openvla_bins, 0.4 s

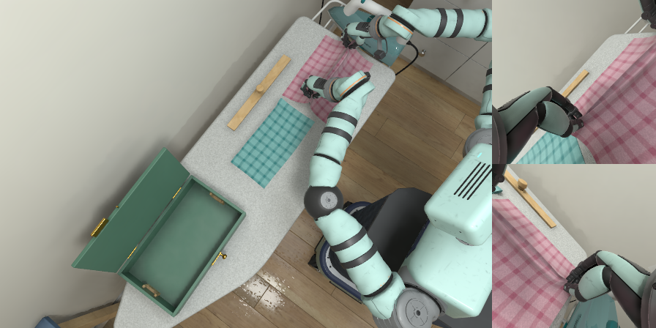R 319 -366 1112, 1 25 97, -81 -57 15, 0, tips 13 34 103, 17 46 104, 4 46 104. L 199 -207 1072, 0 24 97, 80 58 -15, 0, tips 12 -34 103, 16 -45 104, 3 -45 103. Base. Camera 1921, -1 -25 -97

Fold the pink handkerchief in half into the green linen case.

119 122 57 128 127 127 0 128 129 128 128 127 127 128 128 128 118 123 58 128 128 127 0 128 128 128 128 128 128 128 128 128 128 128 128
